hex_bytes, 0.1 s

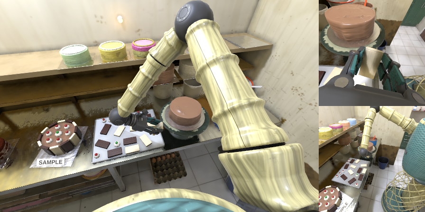R -13 621 486, 78 59 20, 12 17 -98, 46. Base. Camera 1641, 0 69 73, 100 0 0

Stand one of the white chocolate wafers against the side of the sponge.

81A7D282D86A891796A52800800800
